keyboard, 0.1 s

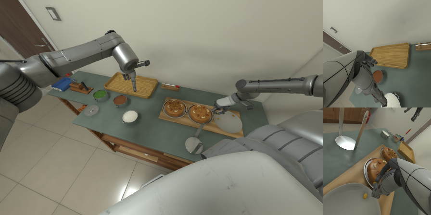R 395 622 444, 6 100 -1, -99 6 14, 0, tips 18 40 122, 19 61 123, 7 48 68, -11 46 61. L -173 413 519, 0 100 0, 46 0 -89, 104, tips 9 10 133, 25 -112 135, 7 -113 135, -11 -113 131. Base. Camera 1503, 0 78 63, 100 0 0

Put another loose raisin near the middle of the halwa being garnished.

R> a21 f1 w4 q1
